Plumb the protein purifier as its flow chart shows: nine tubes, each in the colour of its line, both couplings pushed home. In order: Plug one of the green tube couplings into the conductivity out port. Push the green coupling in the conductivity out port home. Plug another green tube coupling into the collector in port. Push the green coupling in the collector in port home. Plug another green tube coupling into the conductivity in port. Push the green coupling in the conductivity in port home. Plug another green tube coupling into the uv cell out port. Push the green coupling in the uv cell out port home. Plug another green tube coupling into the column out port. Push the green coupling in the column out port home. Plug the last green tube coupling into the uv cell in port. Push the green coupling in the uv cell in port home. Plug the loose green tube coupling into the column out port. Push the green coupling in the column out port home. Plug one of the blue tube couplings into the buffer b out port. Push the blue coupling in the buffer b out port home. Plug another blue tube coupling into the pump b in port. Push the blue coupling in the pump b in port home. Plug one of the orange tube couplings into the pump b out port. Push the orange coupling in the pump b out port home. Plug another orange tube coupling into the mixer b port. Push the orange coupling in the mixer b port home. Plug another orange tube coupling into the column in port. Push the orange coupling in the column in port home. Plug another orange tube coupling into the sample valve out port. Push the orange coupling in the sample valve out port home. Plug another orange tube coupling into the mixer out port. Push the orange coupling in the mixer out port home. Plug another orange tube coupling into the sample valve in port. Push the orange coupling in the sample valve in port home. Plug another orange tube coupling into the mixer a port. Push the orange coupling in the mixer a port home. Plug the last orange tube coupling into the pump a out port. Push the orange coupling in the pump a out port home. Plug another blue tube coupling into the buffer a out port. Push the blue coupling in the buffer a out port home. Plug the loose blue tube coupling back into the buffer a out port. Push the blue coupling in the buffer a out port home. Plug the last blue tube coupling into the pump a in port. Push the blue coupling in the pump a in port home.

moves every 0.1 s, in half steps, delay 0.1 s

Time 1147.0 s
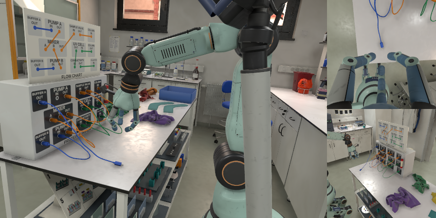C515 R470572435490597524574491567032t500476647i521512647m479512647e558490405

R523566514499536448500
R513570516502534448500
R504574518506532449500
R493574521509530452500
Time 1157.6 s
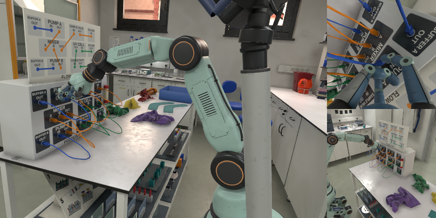C515 R400556471425564513437423510019t500529602i510500640m487496641e522501421

R500500500506486520500
hold
hold
hold
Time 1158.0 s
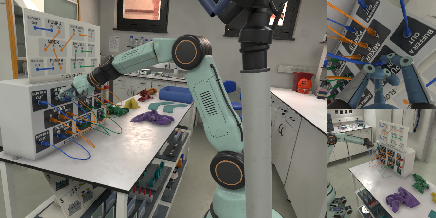C515 R400556471418557510443418505019t500529602i510500640m487496641e523501421

hold
R499500501
R496498504499502499500
R486500506
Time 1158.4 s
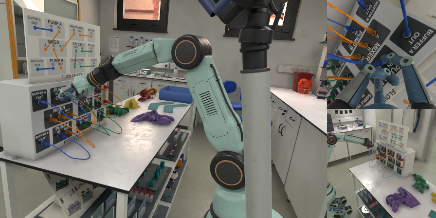C515 R400556471419557510443418505019t500528602i510500640m487496641e523501421

R476500507
R473500507
R477498506
R480502506
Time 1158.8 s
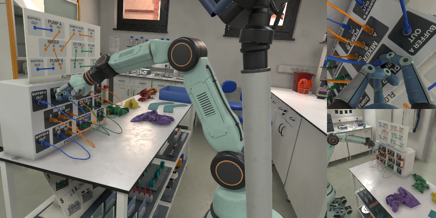C515 R396555473419558510442418506020t500529602i511496639m488492638e519503423

R483504506
hold
R496500501
R504500499
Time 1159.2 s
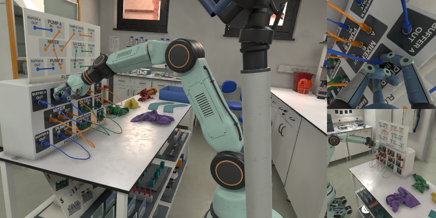C515 R394556473419558510442418505020t500528602i512499640m491489636e518504424

R510500499
R510500499
hold
hold
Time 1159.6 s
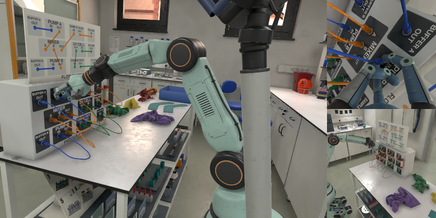C515 R396556472419558510443418505019t500529602i511502641m491491637e519503423

hold
hold
R516500499
R528500495
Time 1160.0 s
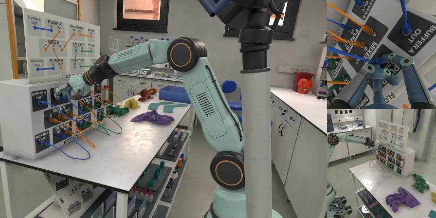C515 R396556472419558510443418505019t500529602i511502641m491490637e520503423

R530500493
R520500494
Rm510504496
R501502499t500500499i486488488m505506500
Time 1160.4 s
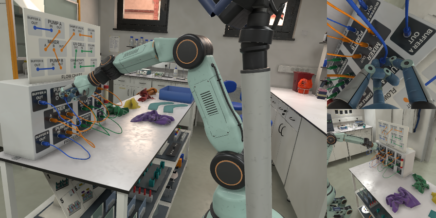C515 R401556471419557510443418505019t500528602i505508641m502485628e524500421

Ri488490489m499508504
Ri490491491m495509508
Rt500500501i499495497m493507509
Ri503497500m492506508
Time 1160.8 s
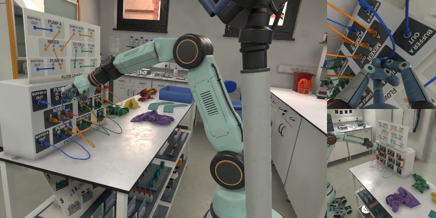C515 R401556471419558510443418505017t500528601i495505634m503487629e524500421

hold
hold
hold
hold
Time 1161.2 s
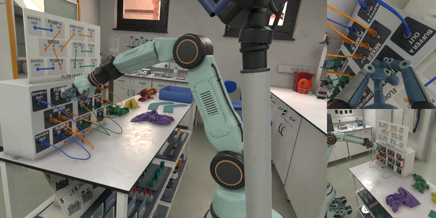C515 R401556471419558510443418506013t500528603i498505635m496490634e524500421

hold
Rt500500499
hold
hold
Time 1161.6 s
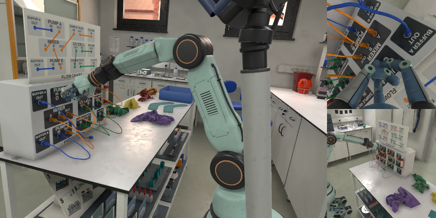C515 R401556471419558510443418506013t500528602i498505635m496490634e524500421

Rt500500501
Rt500500501
hold
hold
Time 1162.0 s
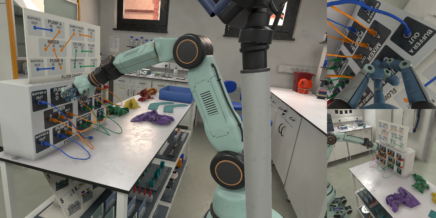C515 R401556471419558510443418506013t500529602i498505635m496490634e524500421

hold
hold
R517490492
R537480480t500500499
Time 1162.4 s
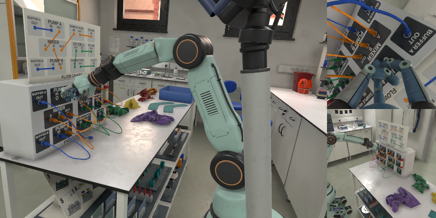C515 R402556471419558510443418506013t500528603i498505635m496490634e524500421

R554472461499500493500
R557472444497500486500
R553474431496500482500t500500501
R547476422496498479500t500500501
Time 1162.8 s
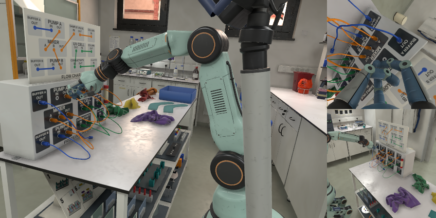C515 R413551461423563509438422507013t500528602i498505635m496490634e534495414

R539482425497498480500
R531486432499500484500
R523490446499500490500
R516494459497500494500
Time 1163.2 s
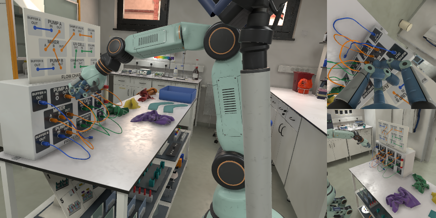C515 R421547446431571508429430508013t500528603i498505635m496490634e543492408

R507496479t500500499
R501498493
hold
hold
Rt500500501i518505511m489518512
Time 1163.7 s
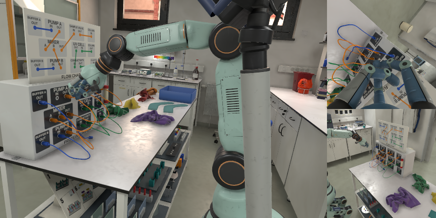C515 R423547442432573507428431509013t500528602i498505635m496490634e546492407

Ri523508511m485521512
Ri521508509m485518509
Ri511505503m489510503
hold
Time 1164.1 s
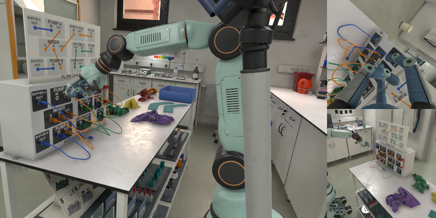C515 R423547442432573507428431508032t500529603i520512646m482510646e546492407

hold
Rt500500499
hold
hold
R493514507500494500500
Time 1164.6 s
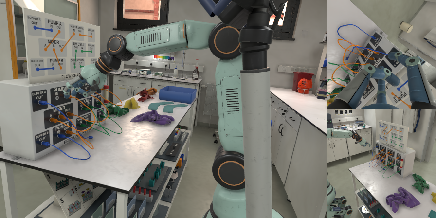C515 R423547442432573507428431508038t500528602i522513647m477513647e546492407

R483528514500490500500t500500501
R473542521500482503500
R467550524500476506500
R465554524500474506500
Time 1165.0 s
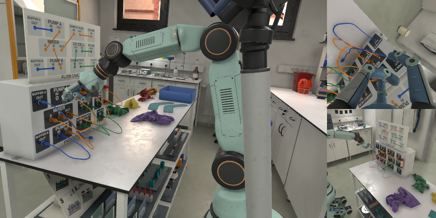C515 R417555446430572499428430499038t500529603i523513647m477513647e538494411

R462552521501476504500
R463550517501484504500
R466544511500492503500
R473532504
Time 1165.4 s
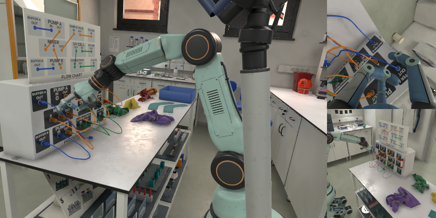C515 R410564449429570490431429490038t500529603i523513647m477513647e530497416

R480524500
R490512499
R496504499
hold
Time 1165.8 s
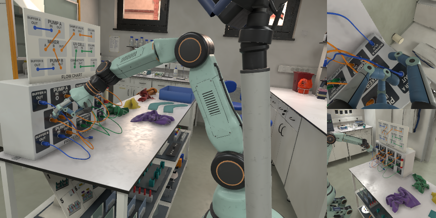C515 R407569449429570490431428490038t500528603i523513647m477513647e525499418

hold
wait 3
R503498500
hold
R500500500
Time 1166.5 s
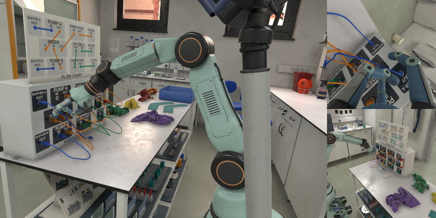C515 R407568449429570490431428490038t500528603i523513647m477513647e525499418

hold
hold
Ri487492500m512493500
Ri486492499m513492499
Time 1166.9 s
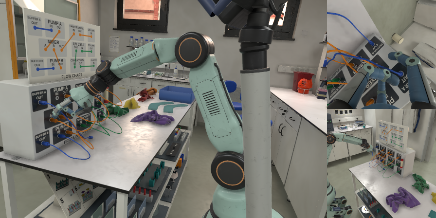C515 R407568449429570490431428490038t500529603i522513647m477513647e525499418

Ri485491497m514492498
Ri488493496m513492496
hold
Ri495497498
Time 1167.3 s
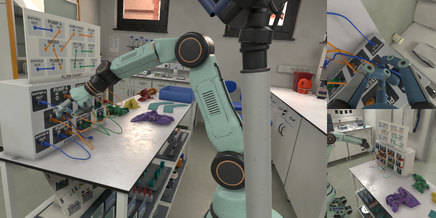C515 R407568449429570490431428490013t500528603i506503645m493503645e525499418

Ri496499498
Rm504499498
Rt500500499
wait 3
R501494487t500500501
R500486472500500497500
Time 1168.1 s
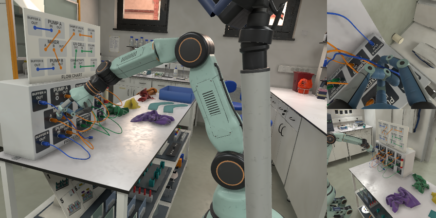C515 R407568449429570490431428490012t500529602i506502645m493502645e525499418

R500478458
R502474448
R503472443500500497500
R505470442t500500499
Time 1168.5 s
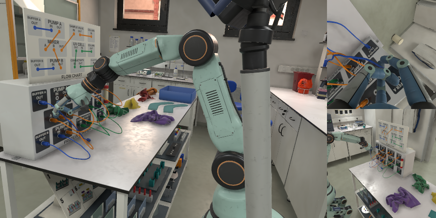C515 R407564441430571490430429490012t500528603i506502645m493502645e528498415

R505470448
R505474453
R504478465
R503484475500500497500
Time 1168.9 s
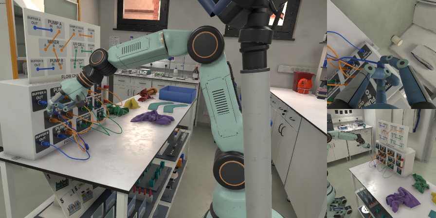C515 R408558430431571490429430490012t500529602i506502645m492502645e532495411

R502490484
hold
hold
hold
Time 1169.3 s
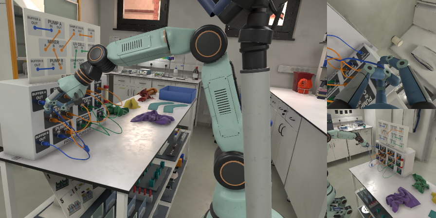C515 R408556426432572490428431490012t500529602i505502644m491502646e533495411

hold
hold
hold
R500490494
